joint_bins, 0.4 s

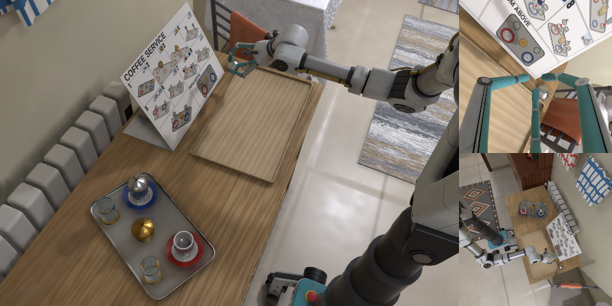R joints 2 33 1 85 22 -44 77, 611 -574 96, 68 -18 -71, 12 -93 34, 28, tips 0 -20 199, 17 10 199, -18 10 200. Torso joints 513. Base. Camera 263 473 1049, 18 -57 -80, -93 -37 5

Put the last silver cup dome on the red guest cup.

140 131 132 99 131 140 123 41 128 128 128 128 128 128 128 128 128 128 128 128 128
